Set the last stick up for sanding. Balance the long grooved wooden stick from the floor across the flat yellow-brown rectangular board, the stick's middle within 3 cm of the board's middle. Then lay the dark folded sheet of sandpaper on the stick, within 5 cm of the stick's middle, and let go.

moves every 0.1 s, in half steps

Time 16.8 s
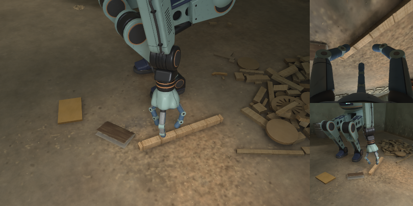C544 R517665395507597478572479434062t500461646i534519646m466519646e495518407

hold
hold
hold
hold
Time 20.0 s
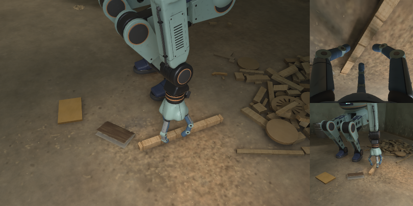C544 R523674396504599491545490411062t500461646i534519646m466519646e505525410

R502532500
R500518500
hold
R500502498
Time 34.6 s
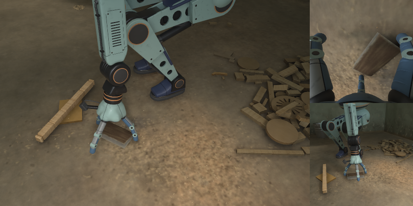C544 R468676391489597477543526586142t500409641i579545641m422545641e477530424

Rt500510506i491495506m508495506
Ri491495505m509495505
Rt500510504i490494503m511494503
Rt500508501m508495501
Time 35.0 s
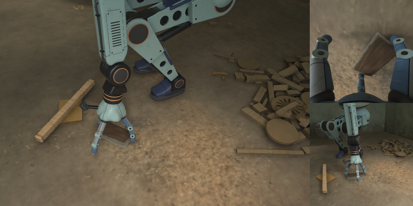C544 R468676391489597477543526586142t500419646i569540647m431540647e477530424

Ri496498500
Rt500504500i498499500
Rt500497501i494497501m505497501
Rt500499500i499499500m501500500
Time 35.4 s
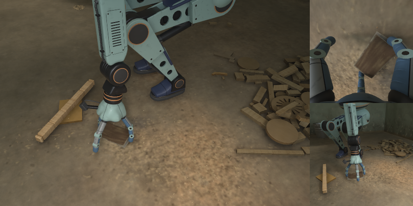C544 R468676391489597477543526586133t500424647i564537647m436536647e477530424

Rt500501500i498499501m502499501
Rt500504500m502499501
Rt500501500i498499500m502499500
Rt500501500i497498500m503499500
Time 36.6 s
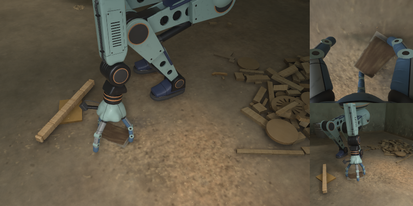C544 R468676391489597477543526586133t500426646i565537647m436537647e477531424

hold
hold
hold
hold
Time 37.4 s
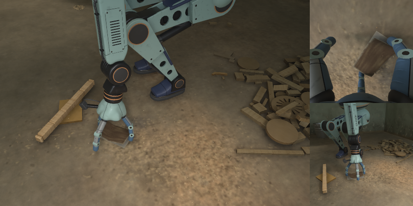C544 R468674391488597478543525587133t500426646i564537647m436537647e476528422

R500458498511496507500t500504500i496498500m503498500
R496448500515494509500t500504501i497498501m503498501
R488440505519492511500t500503500i497498500m503498500
R465440517520492504500t500501501i498499501m503498501
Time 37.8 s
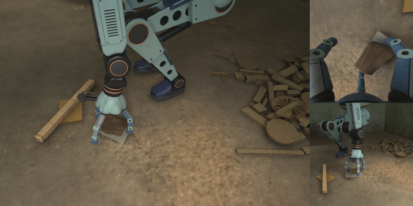C544 R467663392482598487538519591126t500430647i561535647m439536647e474516414

R438450529518494499500t500501500i499499500m501499500
R419468537513496493500i498499500m502499500
R413484541507498489500t500499499i501501499m499501499
R411494543501500488500t500501500i498499500m502499500
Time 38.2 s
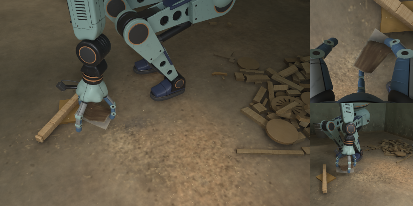C544 R451656399486599497535508593122t500430647i560534647m441534647e461508417

R409496543495500488500t500500499i501500500m499501500
R413496543489498493500t500501500
R413498543488498495500t500499500
R423498540488498497500
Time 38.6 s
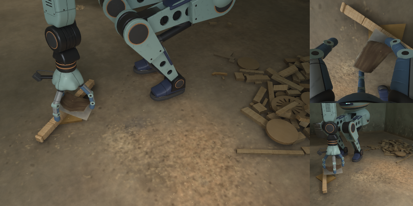C544 R432655408493599490535511593124t500430646i561535647m440535647e448508430

R431498534488498499500
R444500527490498501500
R459500519492498503500
R477500512
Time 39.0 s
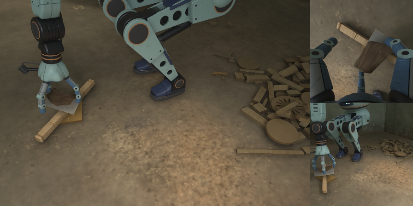C544 R420655414494598483534518592124t500430647i561535647m440535647e443509439

R492500503498500500500
hold
hold
hold
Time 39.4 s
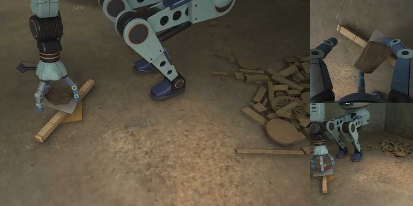C544 R419655415494598482534519592124t500430647i561535647m440535647e442510440

hold
hold
hold
hold
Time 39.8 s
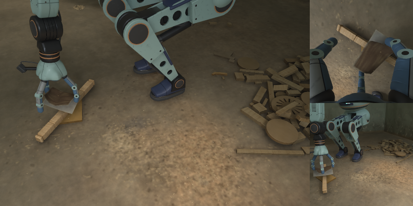C544 R419655415494598482534519592124t500430647i561535647m440535647e442510440

hold
hold
hold
hold
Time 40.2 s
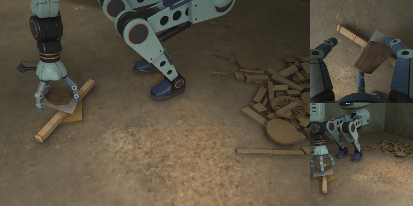C544 R419655415494598482534519592124t500430647i561535647m440535647e442510440

hold
hold
hold
hold
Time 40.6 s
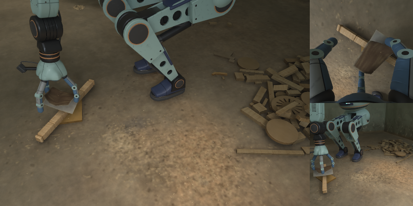C544 R419655415494598482534519592124t500430647i561535647m440535647e442510440

hold
hold
hold
hold
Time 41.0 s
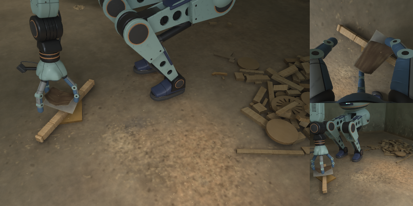C544 R419655415494598482534519592124t500430647i561535647m440535647e442510440

hold
hold
hold
hold
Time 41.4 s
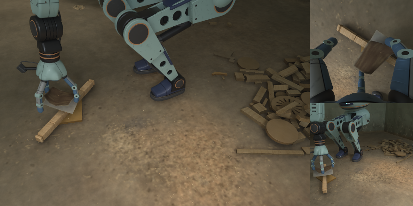C544 R419655415494598482534519592124t500430647i561535647m440535647e442510440

hold
hold
hold
hold
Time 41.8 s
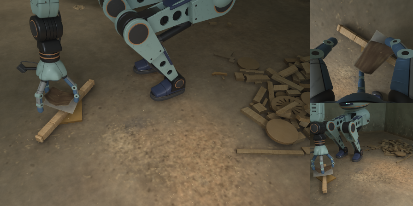C544 R419655415494598482534519592124t500430647i561535647m440535647e442510440

hold
hold
hold
hold
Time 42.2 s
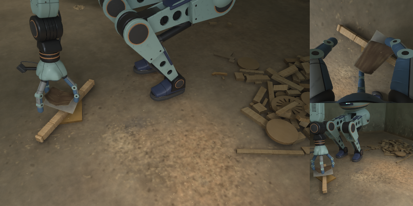C544 R419655415494598482534519592124t500430647i561535647m440535647e442510440

hold
hold
hold
hold
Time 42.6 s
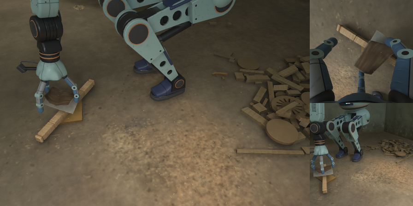C544 R419655415494598482534519592124t500430647i561535647m440535647e442510440

hold
hold
hold
hold
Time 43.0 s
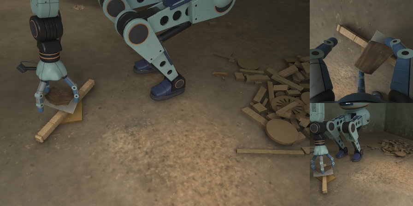C544 R419655415494598482534519592124t500430647i561535647m440535647e442510440

hold
hold
hold
hold
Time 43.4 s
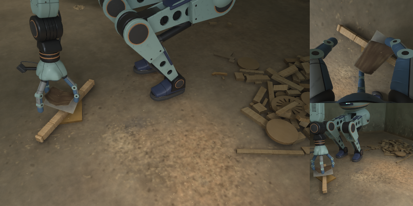C544 R419655415494598482534519592124t500430647i561535647m440535647e442510440

hold
hold
hold
hold
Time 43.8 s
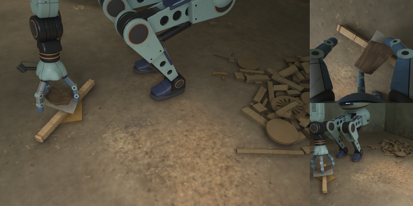C544 R419655415494598482534519592124t500430647i561535647m440535647e442510440

hold
hold
hold
hold
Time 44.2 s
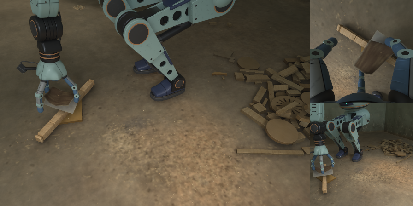C544 R419655415494598482534519592124t500430647i561535647m440535647e442510440

hold
hold
hold
hold
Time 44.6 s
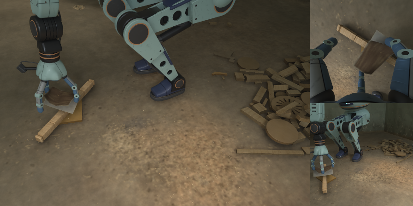C544 R419655415494598482534519592124t500430647i561535647m440535647e442510440

hold
hold
R502514506
R503526512
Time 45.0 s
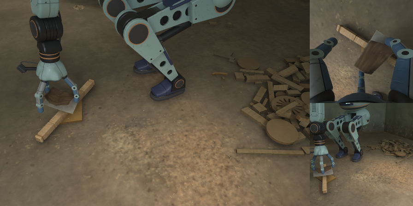C544 R419656415494598482534519592124t500430647i561535647m440535647e443511440

R505534514
R505538516
R505534514
R503526510
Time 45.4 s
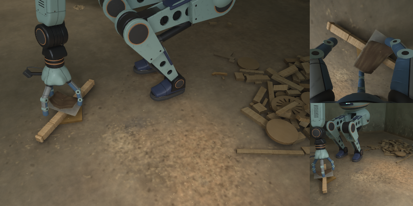C544 R421663419494598482534519592124t500430647i561535647m440535647e446519444

R502514504
hold
hold
R498500500
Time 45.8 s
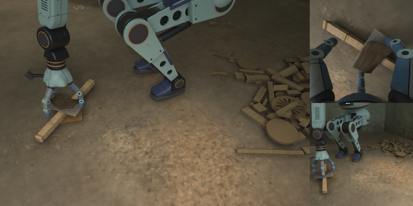C544 R421665419494598482534519592124t500430647i561535647m440535647e447521445

hold
hold
hold
R500504500t500491500i508505500m491505500
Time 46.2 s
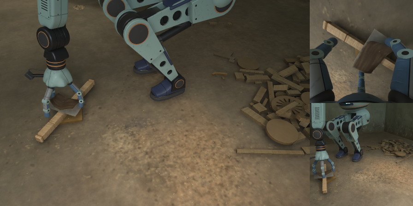C544 R421665419494598482534519592124t500430647i561535647m440535647e447521445

R500508500t500484497i515509496m484509496
R500510500t500486497i513508496
R500510500t500492497
R500508500
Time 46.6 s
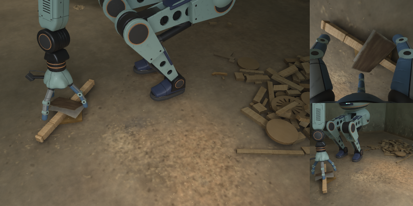C544 R421667419494598482534519592142t500414644i575543644m425544644e448523446

R500508500
Rt500499500
R500504500
R500500500
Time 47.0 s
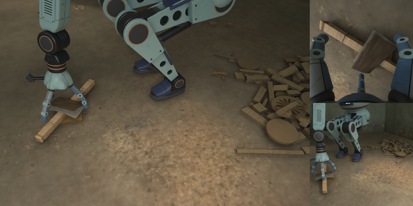C544 R421668419493598482534519592142t500412643i576544643m424544643e449525446

R500496500
R500480498
R500466500
R498462500498500498500
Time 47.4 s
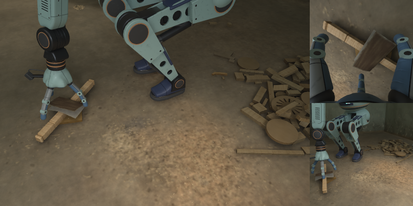C544 R421664419493598482534519592142t500412643i576544643m424544643e446520444

R500464500
R500464500
R500462500498500500500
R500460502496500500500
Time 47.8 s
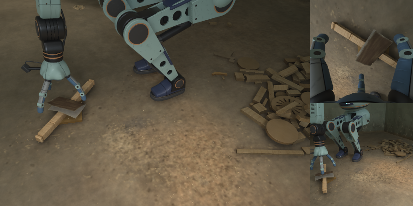C544 R420657419495598481534520592142t500412643i576544643m424544643e441511442

R500458502494502502500
R500458500494502504500
R500458500493500507500
R500458500493500509500
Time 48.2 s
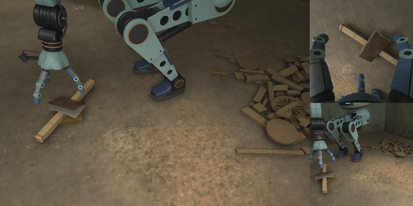C544 R421648419492597476534525590142t500412643i576544643m424544643e437501441

R498458500495500512500
R498464498499500512500
R498472498501498512500
R500484500
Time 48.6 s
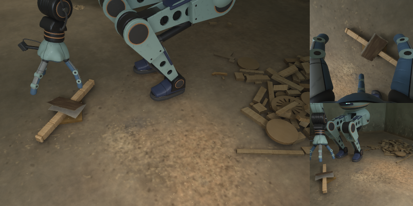C544 R420640418484595474532530590142t500412643i576544643m424544643e435493439

hold
hold
hold
hold
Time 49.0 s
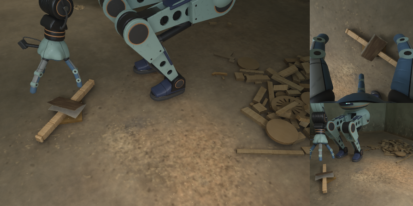C544 R420639419483595474531530590142t500412643i576544643m424544643e435492439

hold
hold
hold
hold
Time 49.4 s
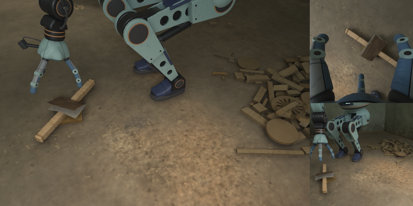C544 R420639419483595474531530590142t500412643i576544643m424544643e435492439

done
